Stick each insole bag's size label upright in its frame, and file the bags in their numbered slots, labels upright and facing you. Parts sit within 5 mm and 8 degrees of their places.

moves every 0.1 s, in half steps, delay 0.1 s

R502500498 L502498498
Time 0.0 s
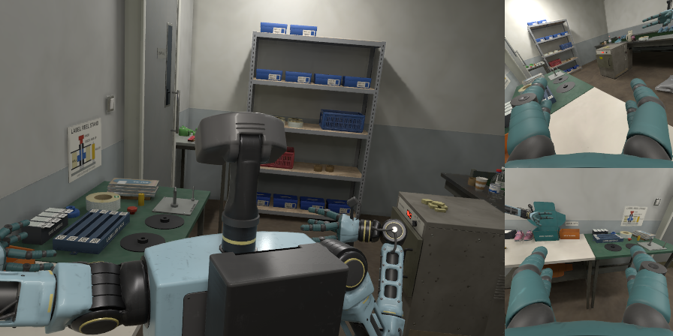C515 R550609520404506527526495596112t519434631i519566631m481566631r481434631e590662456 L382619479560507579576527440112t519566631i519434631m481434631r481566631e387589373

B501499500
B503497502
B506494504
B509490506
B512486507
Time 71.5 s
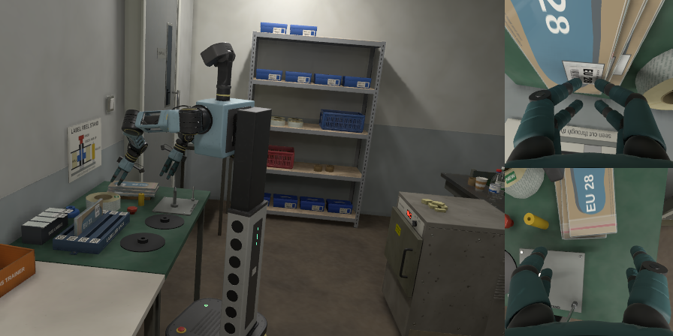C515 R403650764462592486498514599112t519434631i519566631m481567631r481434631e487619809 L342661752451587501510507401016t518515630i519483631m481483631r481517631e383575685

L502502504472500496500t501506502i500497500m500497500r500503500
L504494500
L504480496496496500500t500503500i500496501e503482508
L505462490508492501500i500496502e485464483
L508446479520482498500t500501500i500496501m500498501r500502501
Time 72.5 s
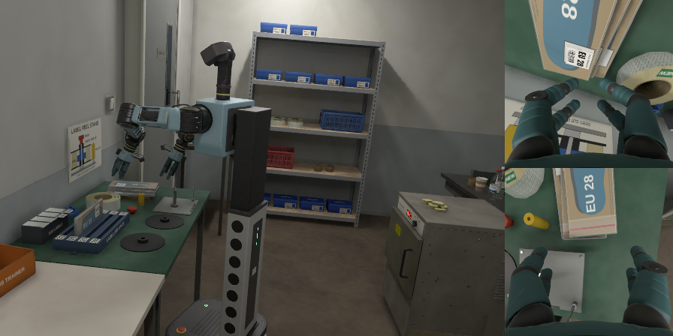C515 R403650764463592486498514599112t519434631i519566631m481567631r481434631e488618809 L345650747459591498531512406027t519521631i519478631m481479631r481521631e380567679

R440506491507496485500 L521454437544434475500e482482392
R411510489510494477500 L519456435540432471500i500501500
R385512485512492471500 L519456437539432469500
R367514484514490469500e328458444 L519458437537432467500
R361512481515488467500 L521456437535432467500e510494404
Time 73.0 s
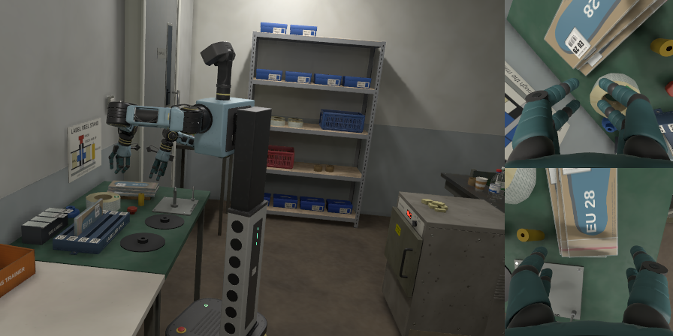C515 R387653762476597491496509600112t519434631i519566631m481567631r481434631e470618803 L350640733475596513576528441026t519521631i519479631m481479631r481521632e376564657

R365510483514490469500 L521456437533432464500e515496407
R383508487514490473500 L521454437531432462500e521494407
R405506488512492479500 L521456437527432460500
R434502493507494485500 L523454440525432458500
R466500495505498492500 L523456440522432456500
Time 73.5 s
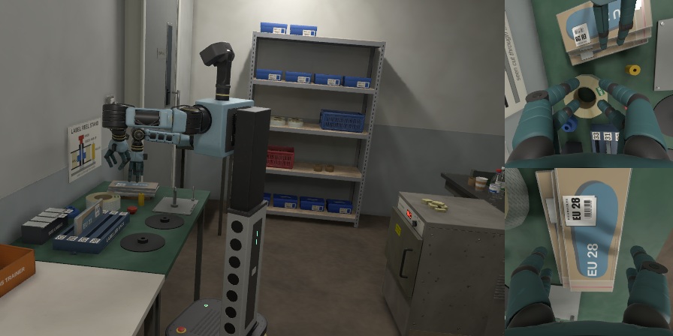C515 R362656759498600499490501599112t519434631i519566631m481567631r481434631e438604786 L354631721490596526598513489026t519521631i519479631m481479631r481521632e380563636

L523456440520432453500
L523456442516434451500
L523456442514436451500
L520458443512438451500
L518464449510444455500
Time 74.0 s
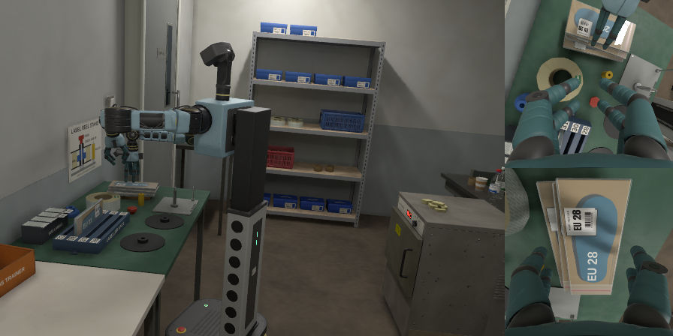C515 R359656759500600500490500599112t519434631i519566631m481567631r481434631e433599781 L358623710505593536594484530026t519521631i519479631m481479631r481521632e387563621

L515470459507456462500
L512478471504470472500
hold
L504494494500492494500
hold
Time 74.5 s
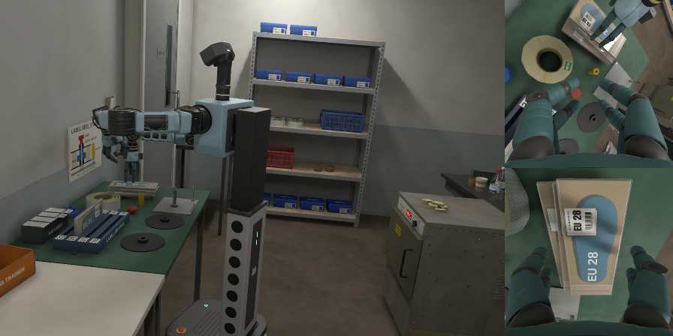C515 R359656759500600501490499599112t519434631i519566631m481567631r481434631e433599781 L360617702515588544574460554026t519521631i519479631m481479631r481521632e393563613

hold
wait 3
R504498502 L504498502
R508498505 L506498504
hold
R508498503
